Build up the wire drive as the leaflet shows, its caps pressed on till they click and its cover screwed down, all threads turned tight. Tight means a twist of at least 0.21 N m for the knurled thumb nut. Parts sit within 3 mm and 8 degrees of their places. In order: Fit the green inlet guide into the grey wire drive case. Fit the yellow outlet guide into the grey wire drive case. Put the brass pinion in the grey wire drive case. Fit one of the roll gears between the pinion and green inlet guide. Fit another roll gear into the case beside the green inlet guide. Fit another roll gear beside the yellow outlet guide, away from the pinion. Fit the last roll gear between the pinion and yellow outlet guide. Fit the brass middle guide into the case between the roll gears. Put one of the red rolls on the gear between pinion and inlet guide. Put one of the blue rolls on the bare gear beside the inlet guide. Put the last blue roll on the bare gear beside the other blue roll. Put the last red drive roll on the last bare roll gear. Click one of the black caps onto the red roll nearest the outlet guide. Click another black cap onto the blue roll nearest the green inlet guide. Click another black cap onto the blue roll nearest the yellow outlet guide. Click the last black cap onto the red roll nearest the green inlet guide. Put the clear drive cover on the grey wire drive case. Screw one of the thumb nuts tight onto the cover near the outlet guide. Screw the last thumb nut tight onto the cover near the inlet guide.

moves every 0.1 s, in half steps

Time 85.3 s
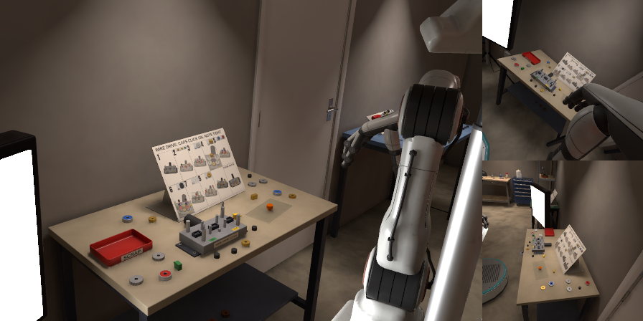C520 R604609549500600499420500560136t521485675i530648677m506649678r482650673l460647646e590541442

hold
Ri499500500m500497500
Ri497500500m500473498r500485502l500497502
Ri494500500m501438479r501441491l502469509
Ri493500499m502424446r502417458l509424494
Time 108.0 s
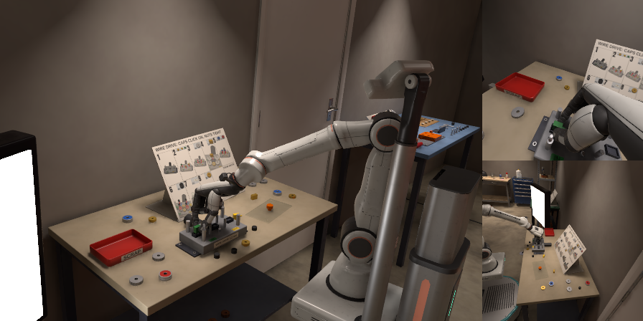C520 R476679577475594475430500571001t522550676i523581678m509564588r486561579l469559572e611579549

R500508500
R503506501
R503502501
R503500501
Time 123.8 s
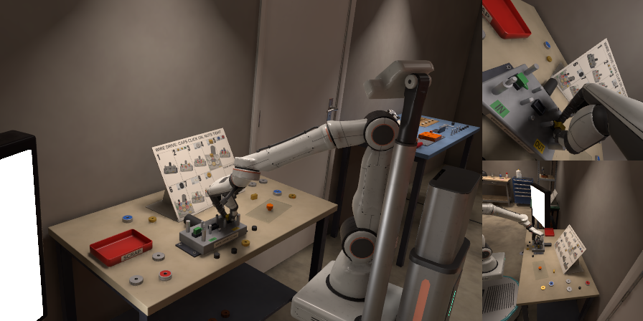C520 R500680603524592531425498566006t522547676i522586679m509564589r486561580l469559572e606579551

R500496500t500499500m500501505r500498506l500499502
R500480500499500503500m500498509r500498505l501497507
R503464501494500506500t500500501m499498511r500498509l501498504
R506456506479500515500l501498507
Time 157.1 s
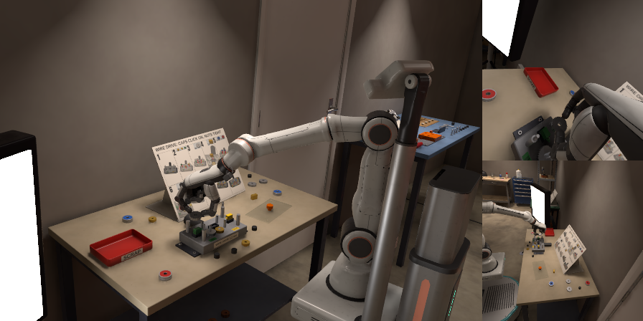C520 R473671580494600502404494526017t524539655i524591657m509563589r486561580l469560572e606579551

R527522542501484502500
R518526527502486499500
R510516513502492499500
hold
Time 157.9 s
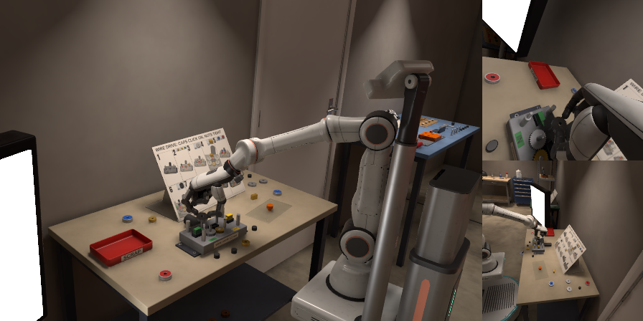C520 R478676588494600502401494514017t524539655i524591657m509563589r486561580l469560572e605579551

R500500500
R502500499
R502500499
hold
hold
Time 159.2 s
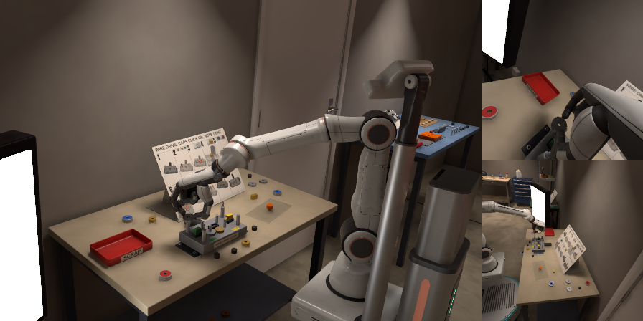C520 R467669571492600497408494538017t524539655i524591657m509563589r486561580l469560572e604579551

R460500431493526504500
R453506423493530504500
R452512417493532504500
R450516414492532507500
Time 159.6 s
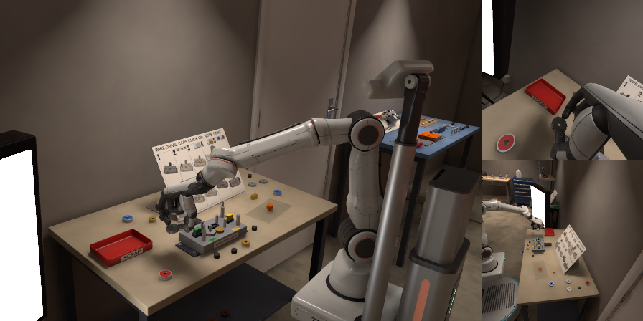C520 R456671554489599495419494559017t524539655i524591657m509563589r486561580l469560572e594580550

R451520415492532507500
R451526415492534507500
R451534415494534506500
R453542419495534507500
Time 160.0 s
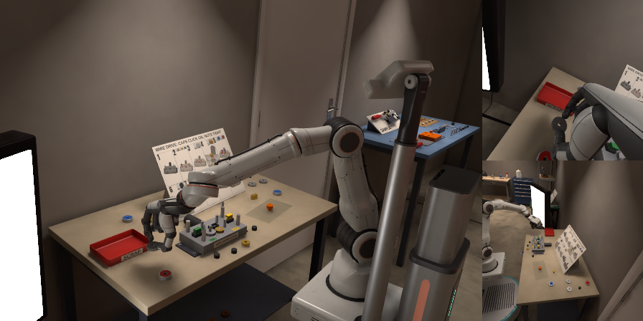C520 R445677536483598495437493578017t524539655i524591657m509563589r486561580l469560572e577584544

R459550425495534507500
R465556435495530507500
R474558451495526507500
R485552470497520506500
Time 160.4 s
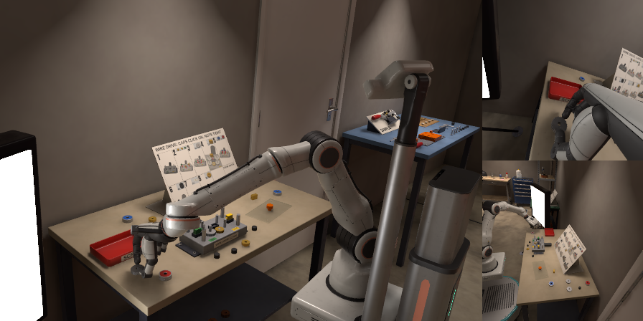C520 R437690523476597496457493590017t524539655i524591657m509563589r486561580l469560572e562592534

R494540485498514504500
R500528496498508501500
R502520499498502501500
R501510502
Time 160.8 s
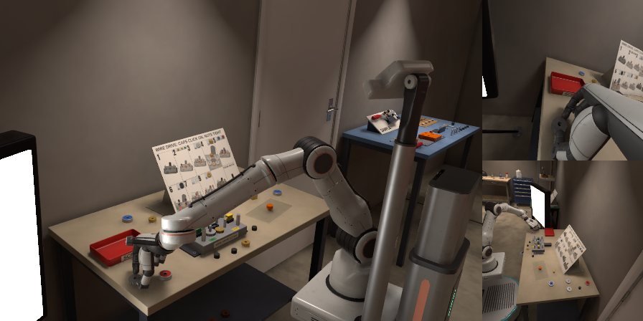C520 R436696522475597497462493592017t524539655i524591657m509563589r486561580l469560572e557596531

R501506502
R503502501500500500500
hold
hold
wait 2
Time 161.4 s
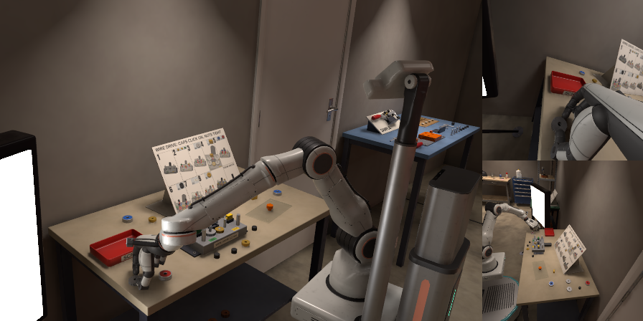C520 R436697522475597497462493592017t524540655i524591657m509563589r486561580l469560572e557596531

Rt501510496i502490495
Rt500502499i500498499
Rt500499500i500501500
Rt500498500i500502500
Rt500497500i500503500
Rt499495500i499507500m500499505r500498503l501498503
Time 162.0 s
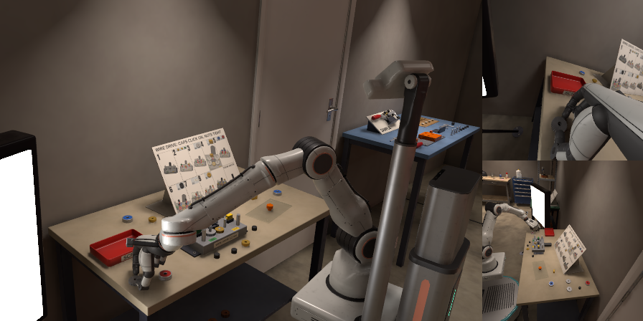C520 R436697522475597497462493592019t524538655i524593657m509563589r486561580l469560572e557596531

Rt499495500i499507499m500498509r500496505l500498504
Rt499497500m500498510r500497509l501497508
Rm500500509r500500506l500499505
Rm500501507r500500504l501500504
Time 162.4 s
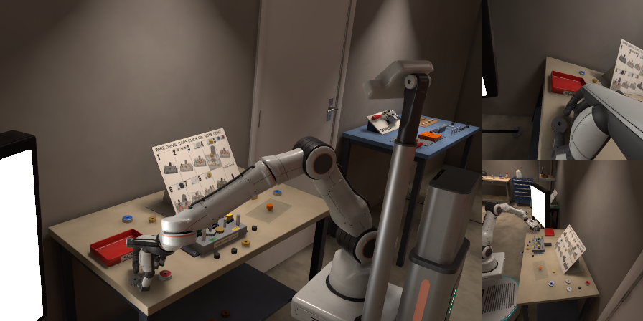C520 R436697522475597497462493592026t523533655i523600657m509561599r486557587l469556579e557596531

R501494502r500500503l501500502
R501482502m500500502r500500503l501500502
R500472500502500496500r500500503l500500502
R499472498507500484500r500500503l500500502
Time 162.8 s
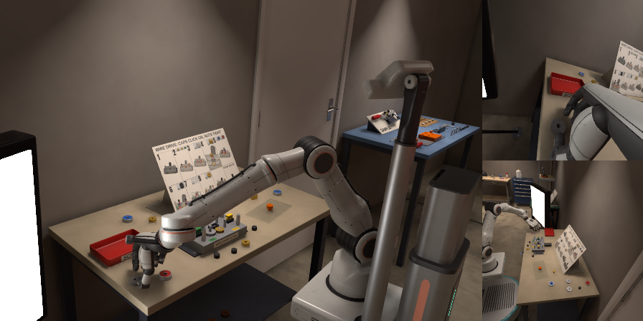C520 R436694522476597498462493592026t523533655i523600656m509562605r486558592l469557582e557595531

R497478499510500473500r500499502
R500484500511500468500l501499501
R503486501510500473500l501499501
R503492501505500485500
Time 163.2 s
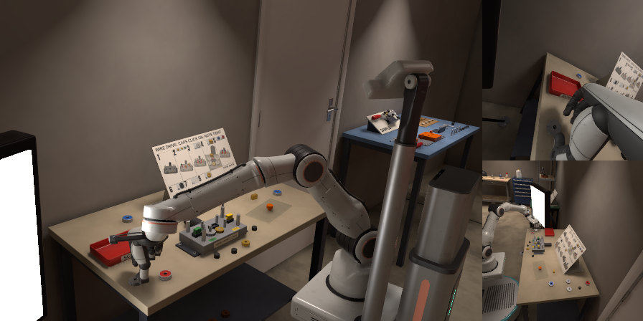C520 R437690522496600505460494592026t523533655i523600656m509562605r486557594l470556584e550602528

hold
hold
hold
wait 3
R503496501
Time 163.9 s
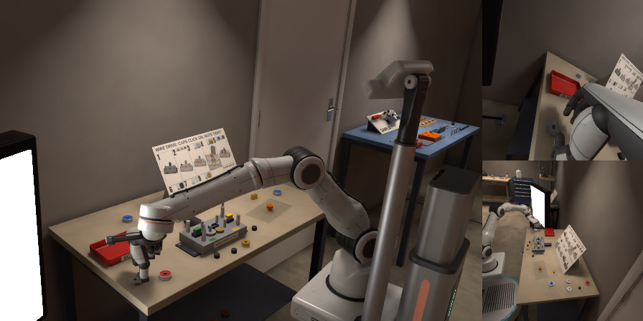C520 R437690522498600505460494592026t523533655i523600656m509562605r486557594l470555584e549602528

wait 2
R503498501
R503500501
R498514501
R493530500
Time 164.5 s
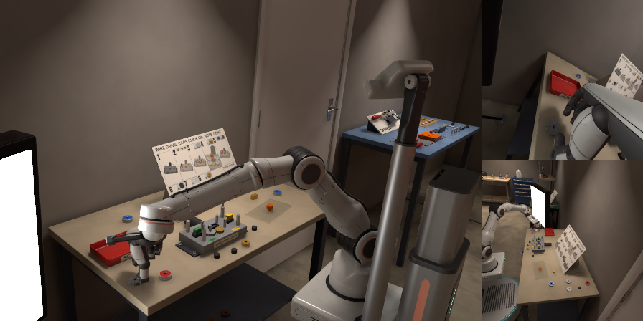C520 R437691522498600505460494592026t523533655i523600656m509562605r486557594l470555584e549603528

R496536500
R498528501
R501514502
R503504501
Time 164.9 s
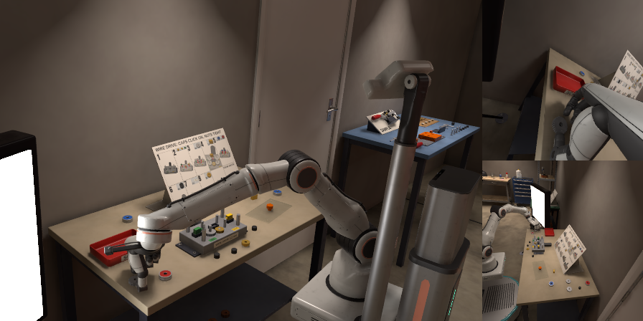C520 R436697522498600506460494592026t523533655i523600656m509562605r486557594l470555584e547605527

hold
hold
Rt501503500i500498500
Rt501507500i500495500
Ri501495500
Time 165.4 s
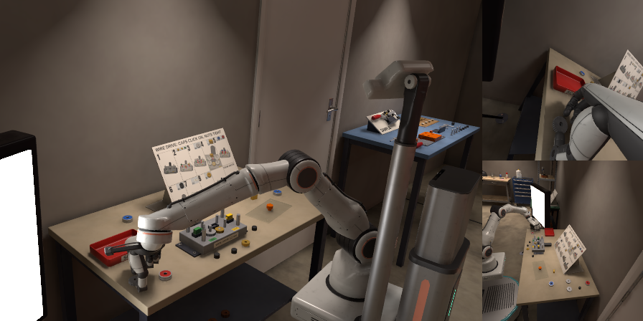C520 R436697522498600505460494592023t524536655i524598656m509562605r486557594l470555584e547605527

Rt500499500i501495500
Ri501495500m500500501
Rt500498499i500499499
Rt500503498i500498498m500500498r500500498l500500499
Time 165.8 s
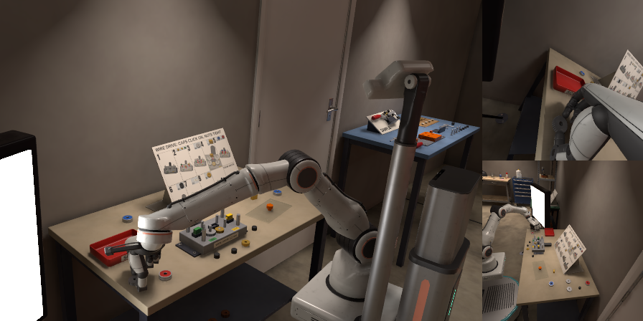C520 R436697522498600506460494592020t524536655i525592656m509562606r486557594l470555584e547605527

Rt500506499i500496499m500500496r500501497l500501497
Rt501506499m500500496r500500496
Rt500503500i500497500m500500496r500501497l500501497
Rt501503499r500501498
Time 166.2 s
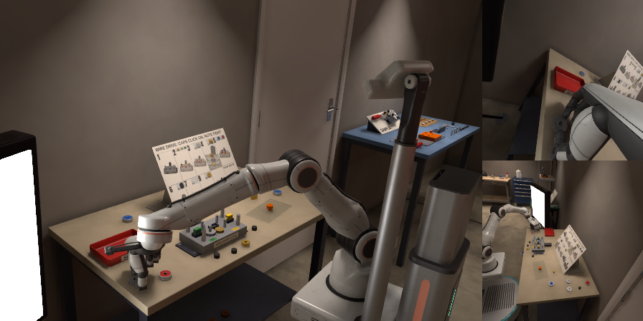C520 R436697522498600506460494592017t524539654i524591656m509562601r486557590l470557581e547605527

hold
hold
R503490501
R504476502500498500500
R506460510500490500500t500505499i501496498
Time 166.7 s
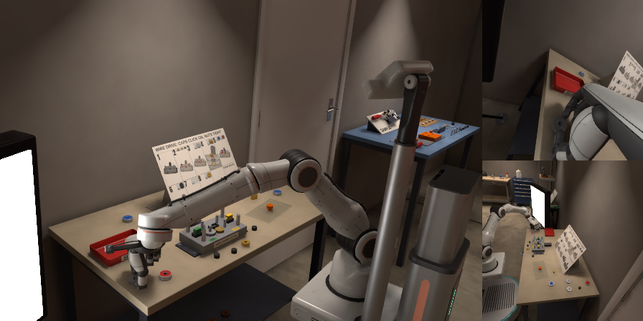C520 R436695522498600506460494591016t524539654i524591656m509562599r486558589l469557580e548604527

R513448518500484500500i501495498r500500499l501500499
R523436535498476501500t500506499i501494498m500500499r500500498
R536432553498470501500m500500498
R548434571500466500500t501507498i501493498r499501498l500500499
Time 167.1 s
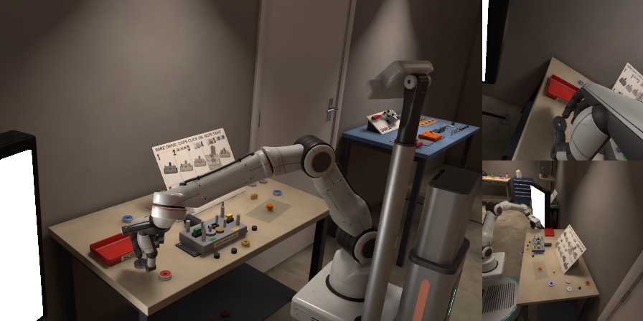C520 R440683529497600505445494583016t524539655i525591656m509562598r486558588l470557579e559593535

R553446580500466500500t501508497i501492497m500501498l500500498
R556456588500466500500
R556464588498466501500t501510496i502491496m500500498r500500498
R558470589498466501500
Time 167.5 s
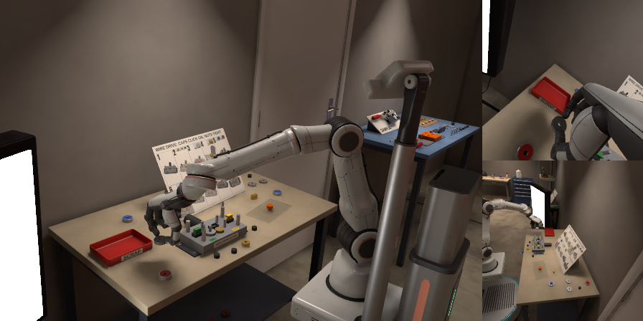C520 R452674547496600503424495565016t524539655i524591657m509563596r486559586l469557577e580582546

R558476589501466502500t501511496i502490495m500500498r500501498l501501499
R558480591501466502500
R557486590500468500500t501512496i502488495m500501498r500501498l500501498
R551490579500472500500
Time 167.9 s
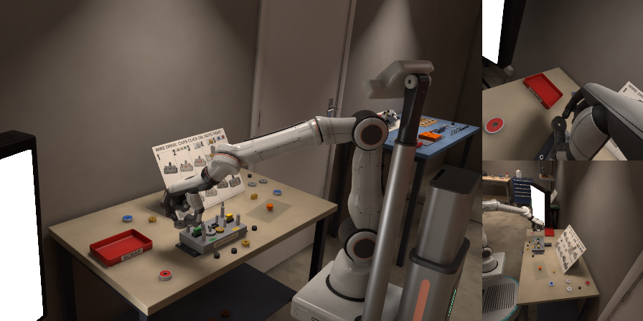C520 R464671566495600502410494543016t524539655i525591657m509563594r486560584l469558576e598579551

R544494567500476500500t501514495i502487494m500500498r500501498
R541498562502478499500
R538506561502478499500
R538514561500478500500t502515494i503486493m500501498r500500498l501501499
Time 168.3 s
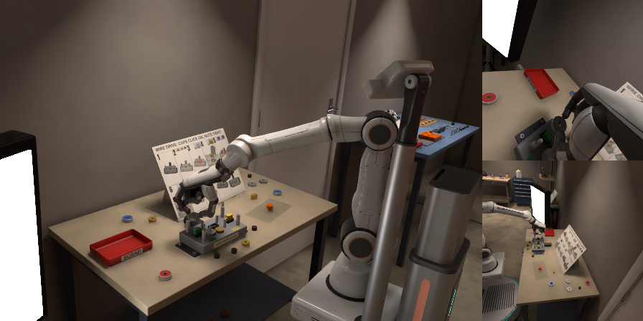C520 R473671580494600501404494526016t524539655i524591657m509563592r486560582l469558575e605579551

R532520551500482500500
R523524535500484500500t502517494i503485493m500501498r499501498l500501498
R514522520502490499500
R507512508502496499500
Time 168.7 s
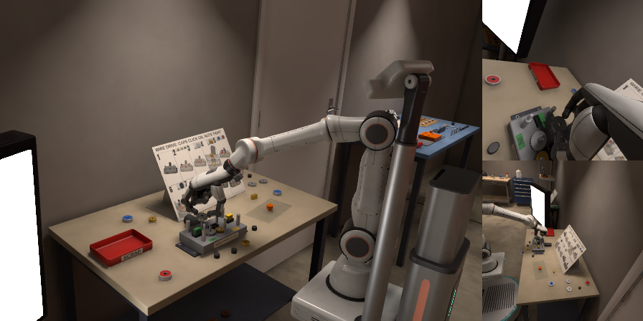C520 R478676588494600500401494515017t524539656i525591657m509564590r485561580l469559573e605579551

R503502501
hold
hold
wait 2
R502498499500498500500
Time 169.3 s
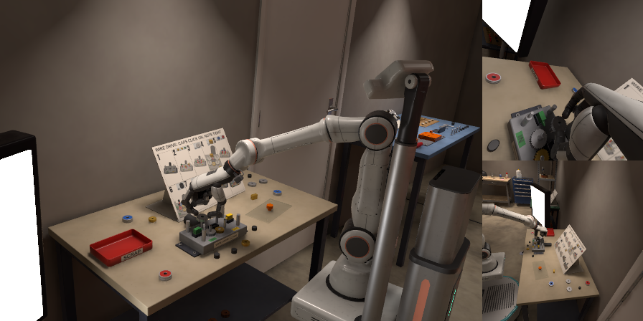C520 R478676588494600501401494514017t524539656i525591657m509564590r485561580l469559573e605579551

hold
hold
R502504503490500499500
R502508508480500498500
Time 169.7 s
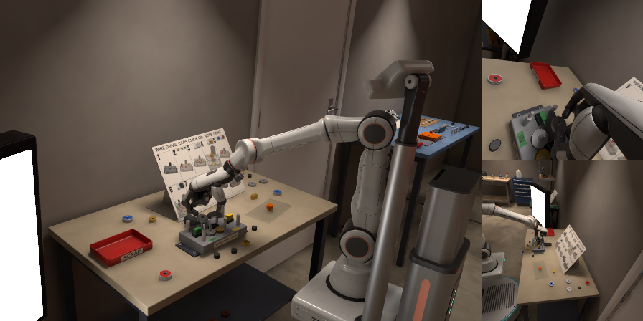C520 R478677588495600496401496514017t524539656i525591657m509564590r485561580l469559573e604579551

R500510507
R499508503
R502506499
R503506501
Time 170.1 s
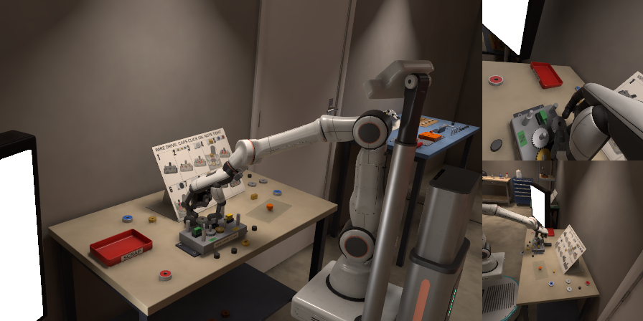C520 R478679588496600492401497514017t524539656i525591657m509564590r485561580l469559573e601579553

R502510499505502501500
R502514499511500503500
R502514496513500502500
R502514499
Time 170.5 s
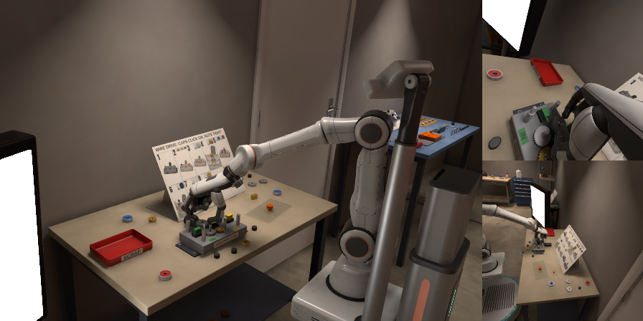C520 R478682588495600499401495514017t524539656i525591657m509564590r485561580l469559573e602579552

R502514499504500500500
R503514501
R503508501
hold
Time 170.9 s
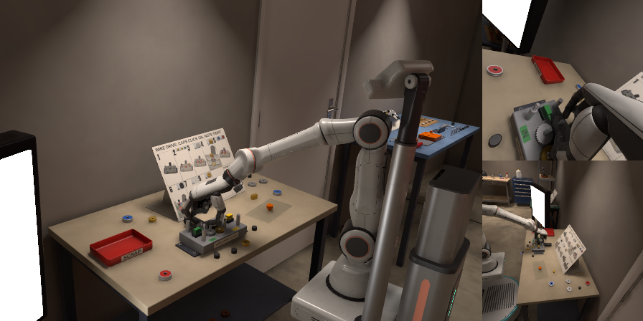C520 R478685588495600500401495514017t524540656i525591657m509564590r485561580l469559573e601579552

hold
R500498500t501513495i502488495m500500499r500500499
Rt500504498i500496498m500500499
Rt500499500i500501500m500500501r500500501
Rt500498500m500500501r500500501
Rt500497500i500503500
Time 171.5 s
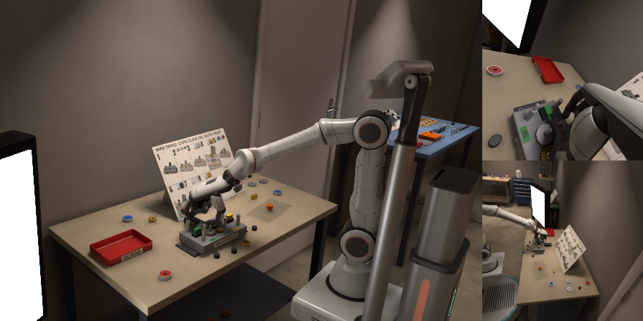C520 R478685588495600500401495514018t524539656i525591657m509564590r485561581l469559573e601579553

Rt500498500i500504500m500499504r500499502l501498503
Rt500500499i499503500m500498509r500498506l501497504
Rm500498511r500498505l501498508
R503496501m500500508r501496506l501499506
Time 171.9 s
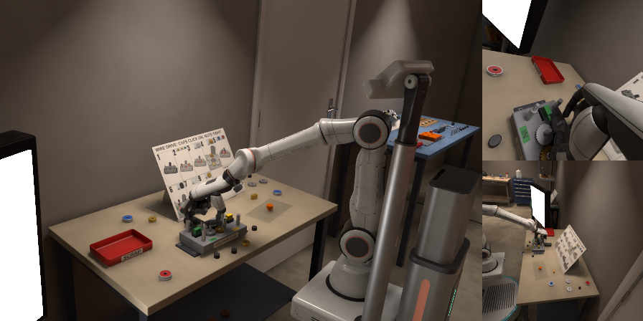C520 R478685588495600500401495514020t524537655i524595657m509562597r486559585l469557576e601579553

R503478501m500500506r500497505l500500504
R505458504r500498504l500500502
R517440520r500500503l500500502
R532438539m500500501r500501502l501500502
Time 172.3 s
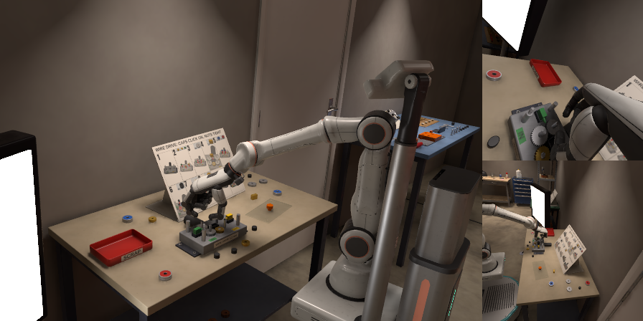C520 R479679589495600500401495514020t524538655i524595657m509562604r486556591l469556582e605579551

R548456562r500501502
R561480580r500501502l501499501
R564496590l500499501
R563500593
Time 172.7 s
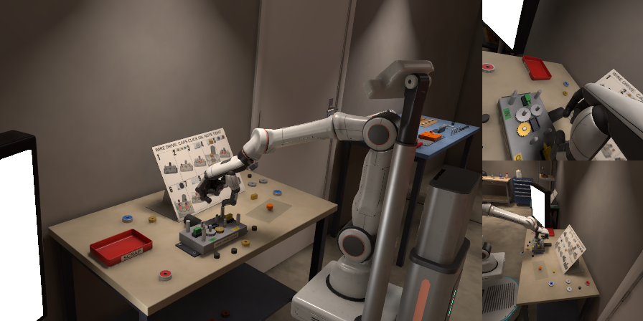C520 R489671603494600500401494514020t524538655i524595657m509562605r486557593l470556584e608579549

R561502594
R558502596
R555502598
R551502600502498499500
